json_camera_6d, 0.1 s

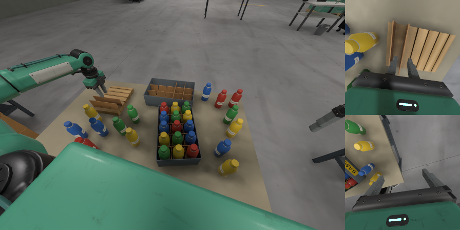R 482 52 330, 0 62 78, 95 24 -19, 110. L -420 -132 699, 0 62 79, 18 -77 61, 28. Base. Head 18 51. Camera 589, 0 -62 -78
{"right": {"position": [0.482, 0.052, 0.330], "rotation": [0.310, -0.744, 0.592, 0.951, 0.243, -0.193], "gripper": 0.110}, "left": {"position": [-0.420, -0.132, 0.699], "rotation": [-0.983, -0.143, 0.116, 0.184, -0.773, 0.607], "gripper": 0.028}, "base": [0.000, 0.000, 0.000], "head": [0.316, 0.898]}

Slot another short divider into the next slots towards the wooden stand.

{"right": {"position": [0.482, 0.052, 0.330], "rotation": [0.310, -0.744, 0.592, 0.951, 0.243, -0.192], "gripper": 0.110}, "left": {"position": [-0.420, -0.122, 0.713], "rotation": [-0.983, -0.143, 0.116, 0.184, -0.773, 0.607], "gripper": 0.028}, "base": [0.000, 0.000, 0.000], "head": [0.313, 0.898]}
